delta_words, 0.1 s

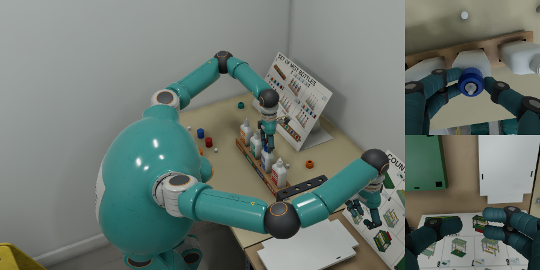R 398 1045 838, 1 100 -1, -37 1 93, 22, tips 0 -20 129, 12 19 131, -12 19 130. L 175 1142 1304, 0 100 0, 13 0 -99, 24, tips 0 21 145, 12 -20 146, -12 -20 146. Base. Camera 2078, -5 63 77, 100 8 0

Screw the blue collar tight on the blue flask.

R right 0 open 1t500499500i500500500m500500500 L left 1 cw 29 close 15t500484494i500511496m500513495
